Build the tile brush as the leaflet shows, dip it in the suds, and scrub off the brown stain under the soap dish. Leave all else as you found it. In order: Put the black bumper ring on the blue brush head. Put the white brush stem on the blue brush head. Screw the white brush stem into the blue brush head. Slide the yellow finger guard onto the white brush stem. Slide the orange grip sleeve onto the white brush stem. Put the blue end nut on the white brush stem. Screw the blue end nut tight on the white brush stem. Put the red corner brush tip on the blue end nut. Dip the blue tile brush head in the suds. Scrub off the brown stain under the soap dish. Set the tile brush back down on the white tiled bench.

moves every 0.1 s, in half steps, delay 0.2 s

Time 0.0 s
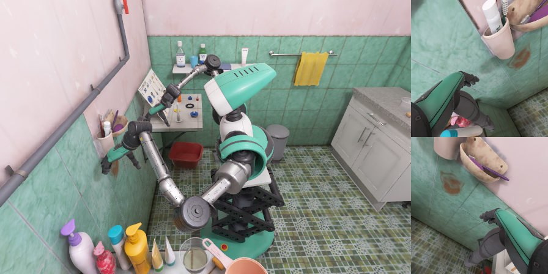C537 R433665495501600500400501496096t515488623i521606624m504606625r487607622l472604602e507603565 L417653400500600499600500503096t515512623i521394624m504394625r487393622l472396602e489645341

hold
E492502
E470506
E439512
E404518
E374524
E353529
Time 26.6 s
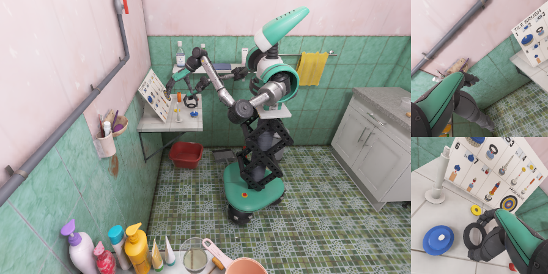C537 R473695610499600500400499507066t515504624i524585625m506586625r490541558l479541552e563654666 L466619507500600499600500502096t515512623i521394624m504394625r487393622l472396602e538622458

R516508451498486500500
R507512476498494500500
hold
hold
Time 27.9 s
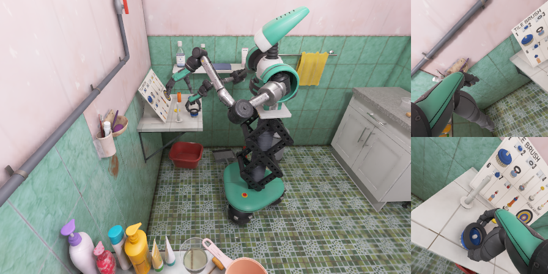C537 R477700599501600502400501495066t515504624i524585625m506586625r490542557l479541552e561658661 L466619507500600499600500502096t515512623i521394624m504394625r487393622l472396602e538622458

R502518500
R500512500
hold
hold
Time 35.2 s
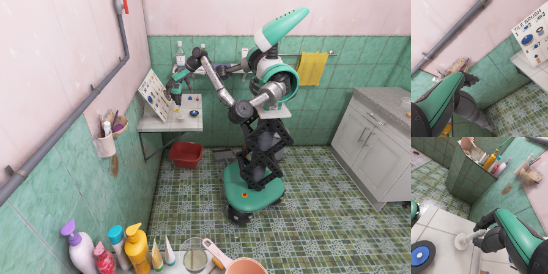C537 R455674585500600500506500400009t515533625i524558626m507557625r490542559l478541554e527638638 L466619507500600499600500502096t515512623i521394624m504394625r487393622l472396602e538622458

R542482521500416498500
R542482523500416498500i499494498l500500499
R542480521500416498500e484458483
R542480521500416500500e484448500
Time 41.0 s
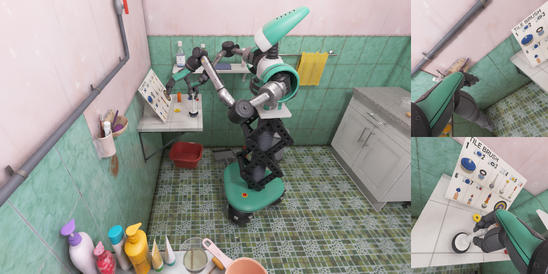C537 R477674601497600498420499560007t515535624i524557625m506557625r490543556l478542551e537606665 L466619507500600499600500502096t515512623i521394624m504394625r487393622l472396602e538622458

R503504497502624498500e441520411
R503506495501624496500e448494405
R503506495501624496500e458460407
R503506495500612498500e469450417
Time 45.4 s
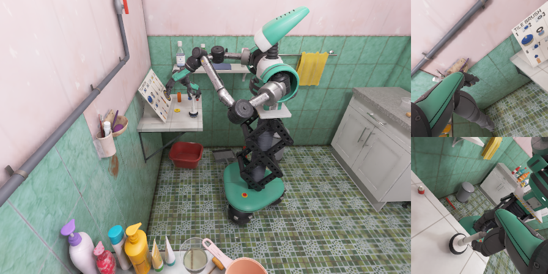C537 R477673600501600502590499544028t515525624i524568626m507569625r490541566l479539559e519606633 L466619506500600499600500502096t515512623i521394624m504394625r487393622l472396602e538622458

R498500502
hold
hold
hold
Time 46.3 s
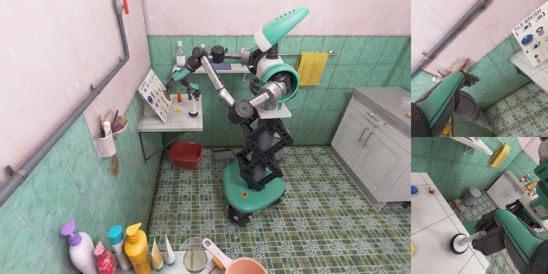C537 R476673600500600504589498547019t515529625i524563626m507564625r490541566l479539559e519606632 L466619507500600499600500502096t515512623i521394624m504394625r487393622l472396602e538622458

Rt500505500i500493500m500495500
Rt500503500i500493500m500495500
Rt500500499i500498499m500497500
Rt500506498i499497498m499498499r500500499
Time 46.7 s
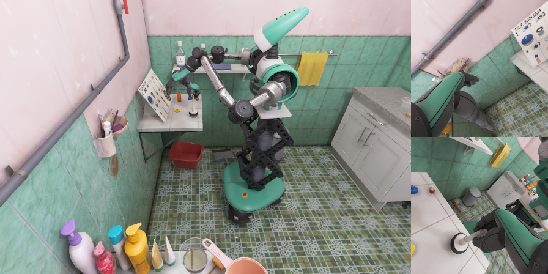C537 R476673600500600504588499547010t515533625i524557626m507559626r490541566l479539559e519606632 L466619507500600499600500502096t515512623i521394624m504394625r487393622l472396602e538622458

Rt501512496i499496498m499498498r500500497l500500498
Rt501514496i499495498m499497498
Rt502512497m500496498r500500497l501500497
Rm500495498r500500497
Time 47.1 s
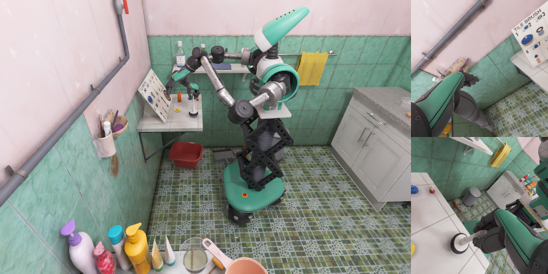C537 R476673600500600504588498547008t515534624i524556626m506559625r490541564l479539558e519606632 L466619507500600499600500502096t515512623i521394624m504394625r487393622l472396602e538622458

R500502500l501501498
R500506500t501510497i498495498r500500497l500500498
R500508500500526500500
R500508500500570500500r500500497l500500498e502514510
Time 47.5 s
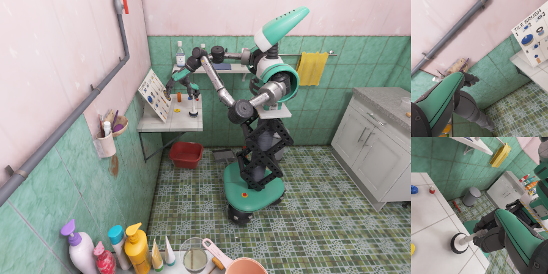C537 R476673600500600504589499547007t515535624i524555625m506559625r490540561l479540555e519606632 L466619507500600499600500502096t515512623i521394624m504394625r487393622l472396602e538622458

R500508502500608500500e507516529
R501506504500622498500t502510497r499501498l500501498e516516554
R501506504498624498500
R500506502498624500500e537504592
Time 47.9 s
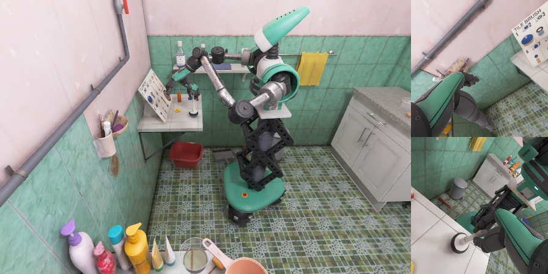C537 R476673600501600504600499497007t514535624i524555625m506559625r491540558l479540553e520609637 L466619506500600499600500502096t515512623i521394624m504394625r487393622l472396602e538622458

R500504502500624500500i499496499r500501499l500501499
R500504502498624498500
R498504502498624500500e572492601
R498502502498624500500m500495498r500501499l500501499
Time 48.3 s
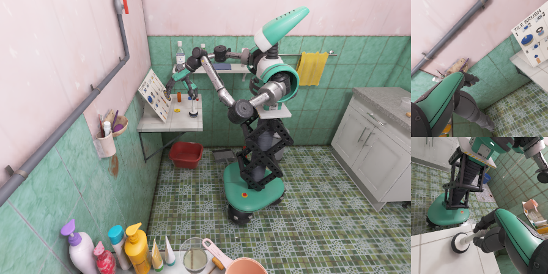C537 R476673600503600502563500423007t514535624i524555625m506559625r490541557l478541552e530609656 L466619507500600499600500502096t515512623i521394624m504394625r487393622l472396602e538622458

R498502502498618500500e577478577
R500504500496610501500
R502502498496600501500
R502502498498588500500e537466527
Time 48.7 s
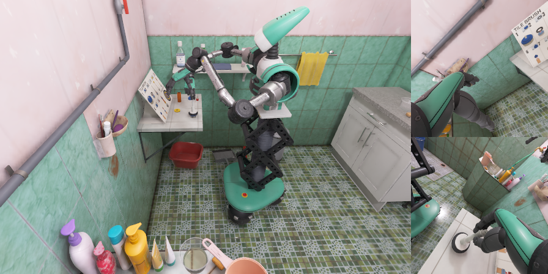C537 R476674600503600499486500401007t514535624i524555626m506559625r490542556l478542551e544605672 L466619507500600499600500502096t515512623i521394624m504394625r487393622l472396602e538622458

R502502498498576500500
R502502498498568500500e514484509
R502502500500570500500e512510510 Le500500500
R500502500500574500500
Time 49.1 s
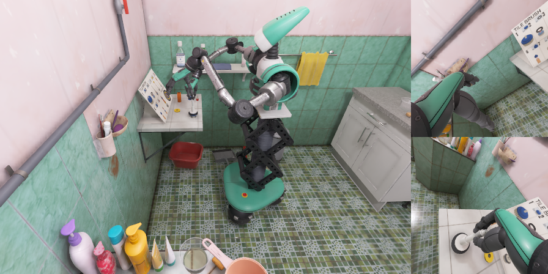C537 R476674600502600497433499426007t514535624i524555626m506559625r490542556l478542551e550600675 L466619507500600499600500502096t515512623i521394624m504394625r487393622l472396602e538622458

R498502500500578500500
R498502500500586500500
R500502498500602500500
R500502498500616500500
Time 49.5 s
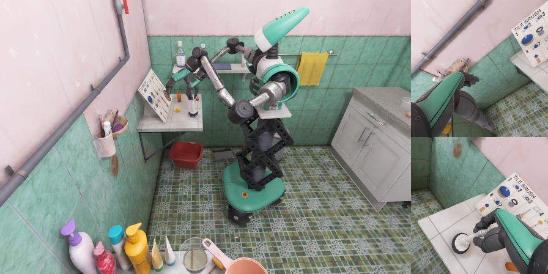C537 R477674600500600496405499469007t514535624i524555626m506559625r490542556l478542551e549602675 L466619507500600499600500502096t515512623i521394624m504394625r487393622l472396602e538622458

R500502498500622500500
R502504498500624500500t503510497r500501500e417506414
R502504498502624498500
R503504497501624496500e431516405
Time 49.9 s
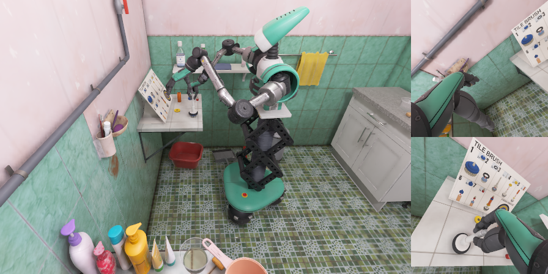C537 R476674600497600497417499555007t514535624i524555626m506559625r490543556l478542551e535603663 L466619507500600499600500502096t515512623i521394624m504394625r487393622l472396602e538622458

R503504497501622496500
R505506497501622496500e455496412
R505508497501622496500e462464406
R503504497501606496500e473454418
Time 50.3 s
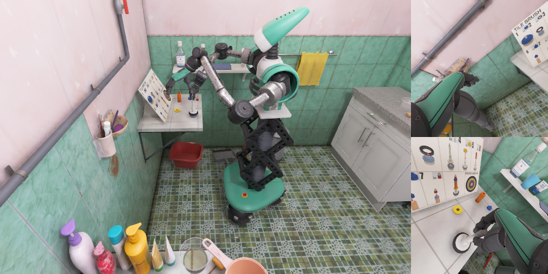C537 R476674600496600500476499597007t515535624i524555626m506559625r490543556l478542551e524605645 L466619507500600499600500502096t515512623i521394624m504394625r487393622l472396602e538622458

R502504498499562496500
hold
hold
hold
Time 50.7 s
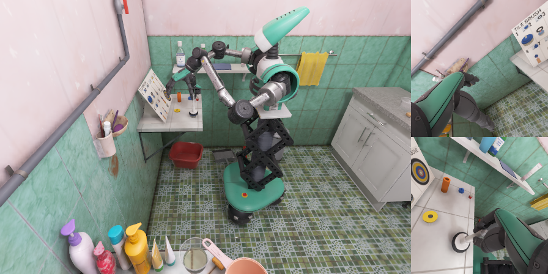C537 R476674600497600503535499594007t515535624i524555626m506559625r490543556l478542551e520600635 L466619506500600499600500502096t515512623i521394624m504394625r487393622l472396602e538623458

R503502497t502508498
R501500496500492500500t501504499i500498499m500498499
R501500496500452500500t500499500i500501500m500501500e507480513
R500500498500410500500t500499500
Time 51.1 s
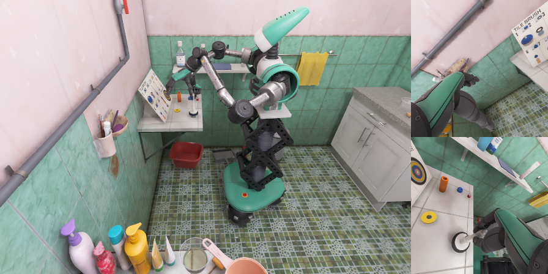C537 R476674600497600502534499594007t515535624i524555626m506559625r490543556l478542551e520599635 L466619507500600499600500502096t515512623i521394624m504394625r487393622l472396602e538622458

R502498498500384500500t499498500i499502500m500502500e528458553
R504498499500378502500t499498500i500502500m500503500
R502496500500378502500t500496500i500505500m500505500e547468580
R500494500500378502500t500492500i500512500m500508501r500500503l500500503
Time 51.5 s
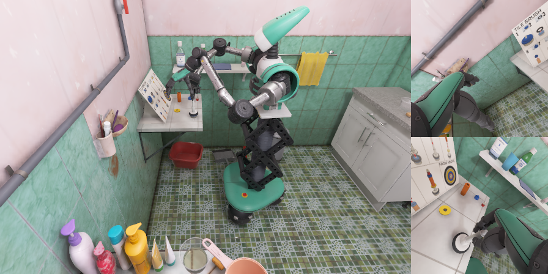C537 R476674600497600500463499593012t515532624i524558626m506561625r490543556l478542551e525593644 L466619507500600499600500502096t515512623i521394624m504394625r487393622l472396602e538623458

R502496502500378502500t500494500i500510500m500506500r500498506l501498505e565510598
R505500503500380502500m500503500r500496505l501497506e578538609
R501498506500380502500i500501500r500498505l500499503
R499500506500382502500r500500503l500500502
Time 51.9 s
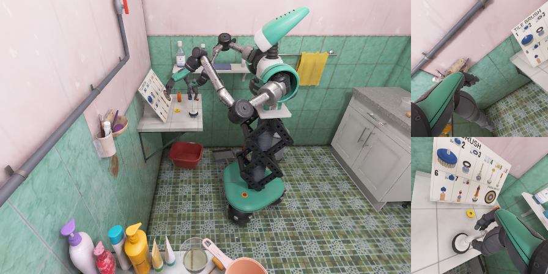C537 R477674599498600498409499542028t515525624i524568626m506568625r490542560l478541554e538593664 L466619506500600499600500502096t515512623i521394624m504394625r487393622l472396602e538622458

R499498504498398502500r500501503l500500502
R498498502498416500500r500500502
R498498502498426500500
R497498503498432500500r500499501l500500501
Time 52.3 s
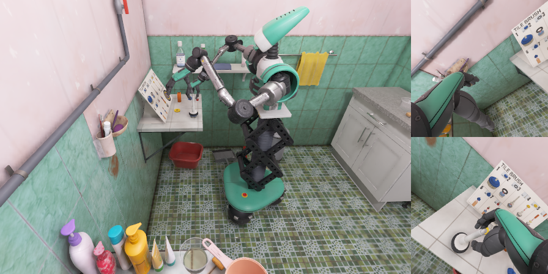C537 R478674600500600497405499468028t515525624i524568626m506568625r490541564l478540558e549597674 L466619507500600499600500502096t515512623i521394624m504394625r487393622l472396602e538622458

R495498505500434500500e501524506
R495500505500436500500r500500501
R499500504500434500500l501499501
R498498502498426500500
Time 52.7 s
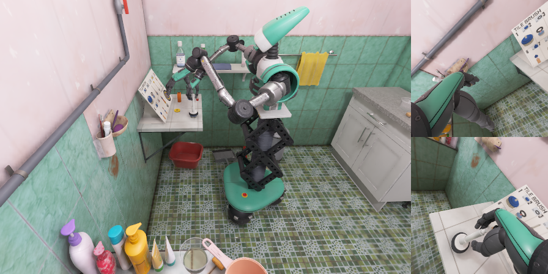C537 R477673600501600498431499427028t515525624i524568626m506568625r490540566l478540559e550600675 L466619507500600499600500502096t515512623i521394624m504394625r487393622l472396602e538622458

R500500502500416500500
R500500500500406500500
R500500500500394500500e434522443
R498500498500384500500
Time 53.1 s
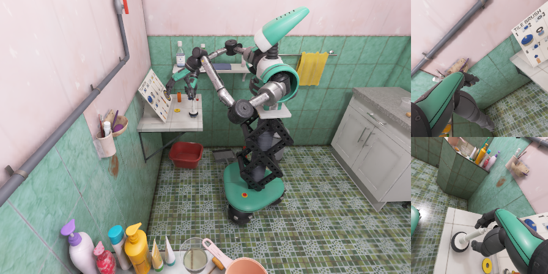C537 R477673600502600499478499402028t515525624i524568626m506568625r490540566l479539560e543606671 L466619507500600499600500502096t515512623i521394624m504394625r487393622l472396602e538622458

R498500498500378500500e420514407
R500502498502378500500
R500502498502378500500e435504392
R500500498502378500500
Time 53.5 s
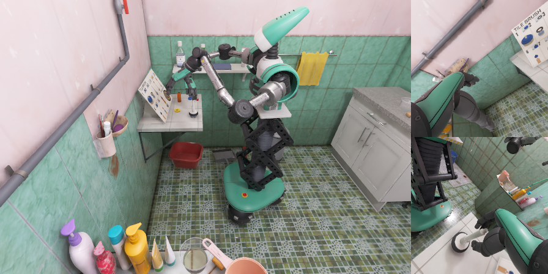C537 R476673600503600500555498417028t515525624i524568626m506568625r490540566l479539560e529610654 L466619507500600499600500502096t515512623i521394624m504394625r487393622l472396602e538623458

R500498500502376502500
R500500500504376501500e472490420
R500498498505376503500
R498498498505392503500e490476463
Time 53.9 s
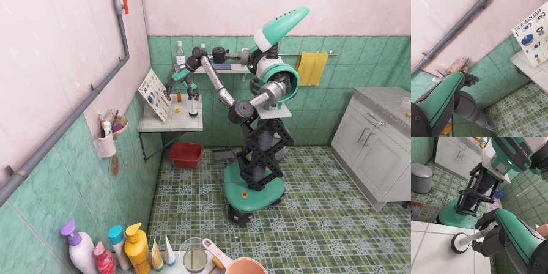C537 R476673600502600501600498498028t515525624i524568626m506568625r490540566l479539560e520609636 L466619507500600499600500502096t515512623i521394624m504394625r487393622l472396602e538622458

R498498500504434501500
hold
hold
hold
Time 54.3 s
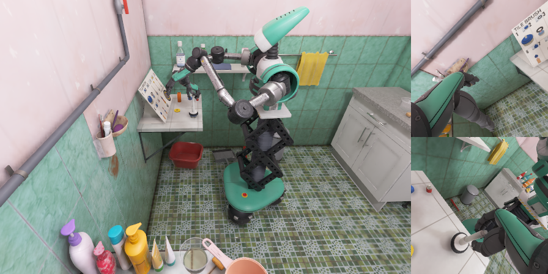C537 R476673600500600503589498546028t515525624i524568626m506568625r490540566l479539560e519606631 L466619506500600499600500502096t515512623i521394624m504394625r487393622l472396602e538622458

hold
hold
Rt500504500i500495500m500496500
R502500498t500505500i500494500m500495500
Rt500505500i500494500m500495500
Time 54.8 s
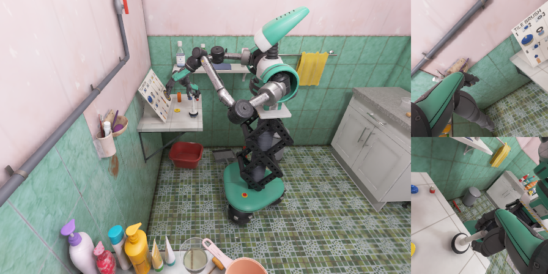C537 R476673600500600504589498546024t515527624i524566626m506566625r490540566l479539560e519606631 L466619507500600499600500502096t515512623i521394624m504394625r487393622l472396602e538622458

Rt500505500i500494500m500495500
Rt500504500i500494500m500495500
Rt500505500i500493500m500495500
Rt500505500i500493500m500495500
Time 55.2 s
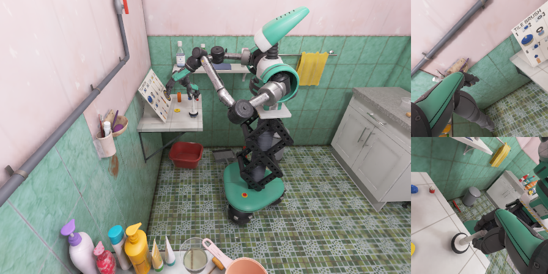C537 R476673600500600504589498546013t515532625i524559626m506561625r490540566l479539560e519606631 L466619507500600499600500502096t515512623i521394624m504394625r487393622l472396602e538622458

Rt500500499i500493500m500499500
Rt500505499i499497499m500498499r500500499l500500499
Rt501510497i498497498m500496498r500500497l500500498
Rt501511497l501500497
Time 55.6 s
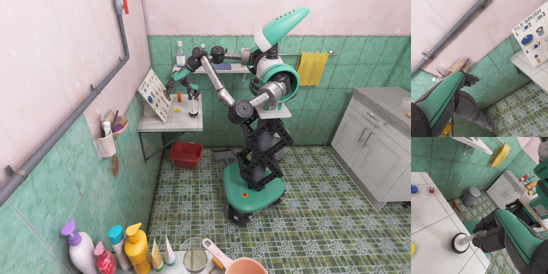C537 R476673600500600504589498546009t515532625i524553626m506559626r490540566l479539560e519606631 L466619507500600499600500502096t515512623i521394624m504394625r487393622l472396602e538622458

Rt501508497i499498498m500497498r500500497
Rt501507498r500500497l501500497
R500500500m500496498r500500497
R500504500r500500497l500500498
